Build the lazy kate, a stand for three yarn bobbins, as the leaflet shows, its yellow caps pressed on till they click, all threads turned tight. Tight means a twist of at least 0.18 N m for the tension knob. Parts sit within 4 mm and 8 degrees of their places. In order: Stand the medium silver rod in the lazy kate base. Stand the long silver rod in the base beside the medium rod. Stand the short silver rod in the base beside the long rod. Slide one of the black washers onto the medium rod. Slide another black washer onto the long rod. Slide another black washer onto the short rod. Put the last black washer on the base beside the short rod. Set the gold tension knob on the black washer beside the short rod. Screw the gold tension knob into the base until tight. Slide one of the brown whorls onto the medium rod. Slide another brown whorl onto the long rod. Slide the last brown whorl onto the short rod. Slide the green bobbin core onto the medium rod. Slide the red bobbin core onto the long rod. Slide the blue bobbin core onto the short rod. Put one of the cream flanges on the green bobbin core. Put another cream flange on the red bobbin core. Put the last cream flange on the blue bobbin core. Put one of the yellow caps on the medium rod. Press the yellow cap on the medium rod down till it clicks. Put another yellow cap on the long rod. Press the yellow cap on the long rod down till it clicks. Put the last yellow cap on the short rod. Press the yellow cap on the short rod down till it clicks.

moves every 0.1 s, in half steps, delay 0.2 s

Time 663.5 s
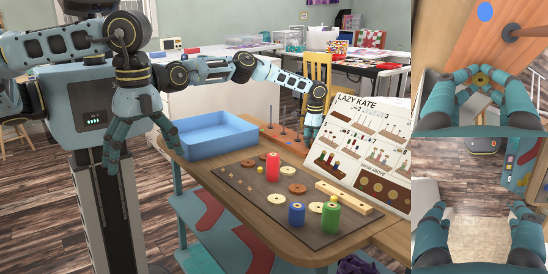C522 R472566391500600500585500553112t519434631i519566631m481566631r481434631e397523403 L606638559500600500548500588004t519510630i519491630m481491630r481511630e534557554

L497498503500372500500t500502500i500499500m500499500
L497498503500370500500t500499500i500501500
L496498501500370500500t500495500i500505500m500505500r500496500
L496498501500370500500t500495500
L496496501501378499500t500495500i500505500m500505500r500496500
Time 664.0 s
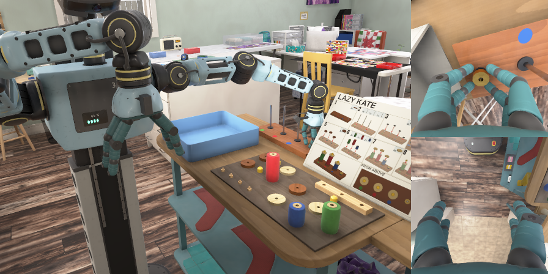C522 R472566391500600500585500553112t519434631i519566631m481566631r481434631e397523403 L606637559500600500469500595020t518518631i519483631m481483631r481517631e534557553

L496498501501414499500t500495500i500505500m500505500r500501500
L496498501499454499500t500495500i500505500m500505500
L496498501t500495500i500505500m500500499
L496498501500504500500t500495500i500505500m500499500
L494496500500546500500t500498500i500501500m500502500r500499500
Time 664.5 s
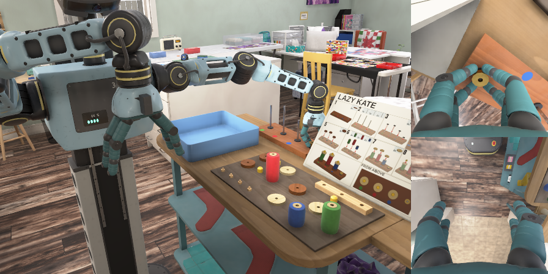C522 R472566391500600500585500553112t519434631i519566631m481566631r481434631e397523403 L606637559500600500412500548005t518511631i519490631m481489631r481515631e534557553

L496496499500592500500t500496498i500505498m500509498r500493498
L496498499500624500500t500494496i500510495m500513495r500489496
L494498500500636500500t500493497i500511495m500513495r500489496
L494496500500640500500t500493497i500511495m500512495r500489496
L494496500500640500500i500511495m500512495r500489496
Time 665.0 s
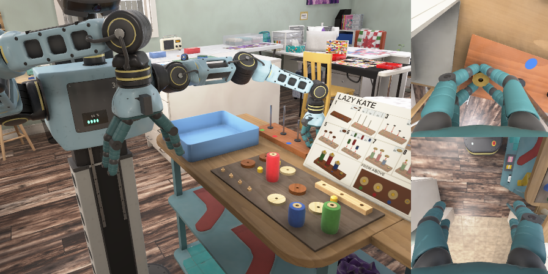C522 R472566391500600500585500553112t519434631i519566631m481566631r481434631e397523403 L606637559500600500438500579000t519507631i519493631m481492631r481513630e534557553

L494496500499640499500i500511494
L494496500499632499500
L494496500500590500500t499498498i500506496m500506496r500493497
L496496499500542500500t499505500i500497499m500497499r500500499
L497496500500502500500t499510501i500491501m500491501r500504501
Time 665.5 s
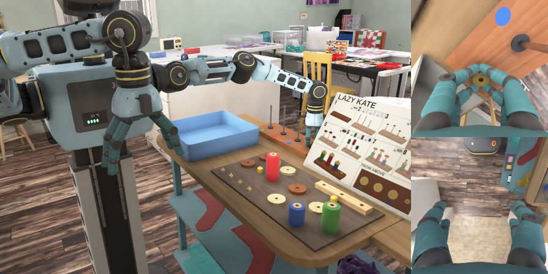C522 R472566391500600500585500553112t519434631i519566631m481566631r481434631e397523403 L606638559500600500536500593000t520506630i519494630m481493631r481512630e534557554

L497496500501476499500t499510501i500490501m500491501r500505501
L497496500501440499500t499509501i500492501m500492501r500505501
L497498500500406500500m500496500r500502500
L497498500500382500500t500501500i500499500m500499500
L496498501500372500500t500499500
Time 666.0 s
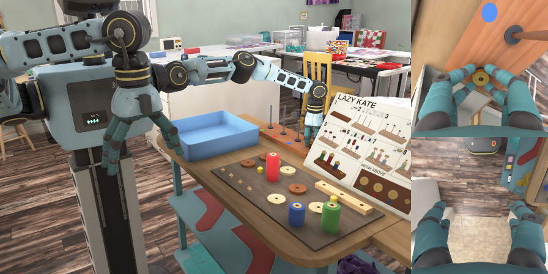C522 R472566391500600500585500553112t519434631i519566631m481566631r481434631e397523403 L606637559500600500540500592016t519517631i519485631m481484631r481516631e534556554

L496498501500370500500t500498500
L496498501499370499500t500495500i500505500m500505500r500496500
L496498501499370499500t500495500
L497498503500378500500t500495500i500505500m500506500r500496500
L496498501500414500500t500495500i500505500m500506500r500501500
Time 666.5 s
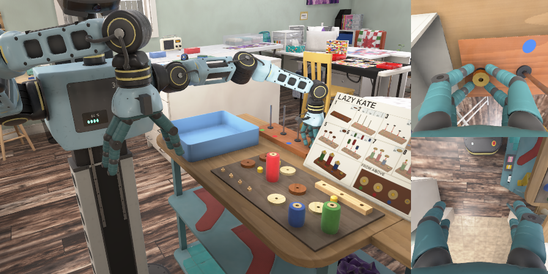C522 R472566391500600500585500553112t519434631i519566631m481566631r481434631e397523403 L606637559500600500451500587016t518516631i519484631m481484631r481516631e534557553

L496498501500454500500t500495500i500505500m500506500
Lt500500499i500505500m500501499
L496498501500504500500t500502500i500505500m500500499
L494498500500546500500t500497499i500502499m500505498r500498499
L494496500500592500500t500493498i500505497m500511496r500493498
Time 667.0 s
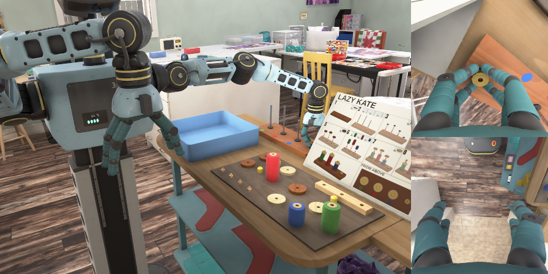C522 R472566391500600500585500553112t519434631i519566631m481566631r481434631e397523403 L606637559500600500412500547002t519510631i519492631m481489632r481515631e534557553

L494496500500624500500t500492498i500507496m500512496r500491497
L494496500500636500500t500494498i500509496m500512496r500490497
L494496500499638499500t500494497i500510495m500512495r500490496
L494496500499640499500t499493497i500511495m500513494r500489496
L494496500500640500500m500512494
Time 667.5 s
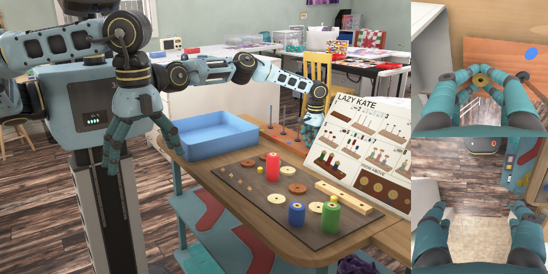C522 R472566391500600500585500553112t519434631i519566631m481566631r481434631e397523403 L606638559500600500456500590000t519507630i519494630m481493631r481513630e534557553

L494496500500634500500
L496496499500594500500
L496496499500550500500
hold
hold
